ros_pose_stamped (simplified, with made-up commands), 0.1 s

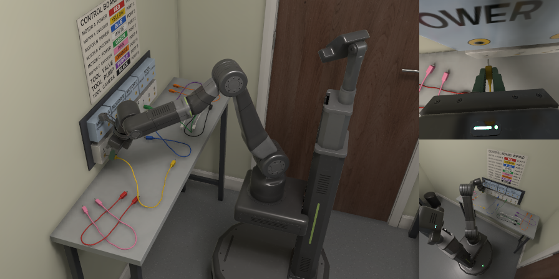R 625 231 110, 39 0 -92, -1 -100 0, 13. Base. Camera -84 1382 1177, 22 -77 -60, -96 -29 1
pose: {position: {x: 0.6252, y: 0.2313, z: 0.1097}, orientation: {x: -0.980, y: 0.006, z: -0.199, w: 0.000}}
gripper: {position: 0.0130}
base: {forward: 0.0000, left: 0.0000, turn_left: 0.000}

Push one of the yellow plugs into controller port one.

pose: {position: {x: 0.6309, y: 0.2315, z: 0.1098}, orientation: {x: -0.980, y: 0.006, z: -0.199, w: 0.000}}
gripper: {position: 0.0000}
base: {forward: 0.0001, left: 0.0002, turn_left: 0.000}
